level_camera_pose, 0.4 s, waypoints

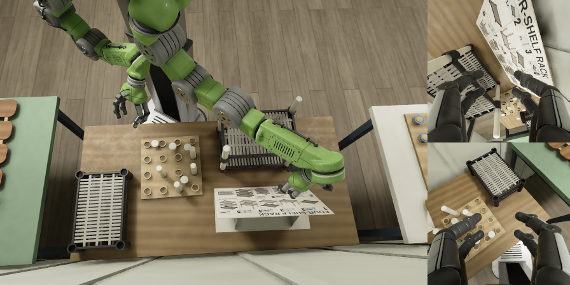R -299 958 435, -29 81 -51, -87 0 50, 58, tips 18 -37 147, 18 37 147, -18 37 147, -18 -37 147. L 281 934 192, -10 99 6, -48 0 -88, 51, tips 18 34 147, 18 -34 147, -18 -34 147, -18 33 147. Base. Camera 1266, 2 94 33, 100 -2 0
R425739359471581449413500550058t500500500i500500500m500500500r500500500 L570734298490599506452500412051t500500500i500500500m500500500r500500500 B500500500

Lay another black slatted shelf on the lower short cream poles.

R425765359471581449413500550059i500500499 L570759298490599506452500412051
